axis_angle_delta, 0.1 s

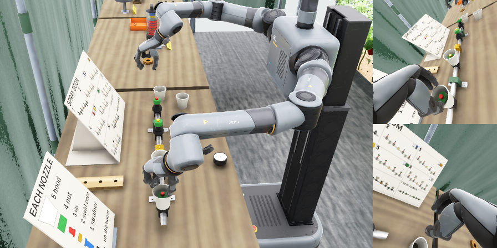R 643 -154 1039, 0 -1 -100, 96 -28 0, 39, tips 17 18 124, 26 74 124, 6 75 124, -13 41 66. L 607 521 987, 0 0 -100, -67 74 0, 40, tips 17 -18 123, 26 -75 125, 6 -75 125, -13 -40 67. Base. Camera 622 1250 1716, -9 -81 -57, -100 9 2

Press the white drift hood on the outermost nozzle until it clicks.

right position: 0.0 0.0 0.0; gripper: 4.0; thumb: 0.0 0.0 0.0; index: 0.0 0.0 0.0; middle: 0.0 0.0 0.0; ring: 0.0 0.0 0.0
left position: 0.0 0.0 -1.3; gripper: 4.0; thumb: 0.0 0.0 0.0; index: 0.0 0.0 0.0; middle: 0.0 0.0 0.0; ring: 0.0 0.0 -0.1
base: 0.0 0.0 0.0
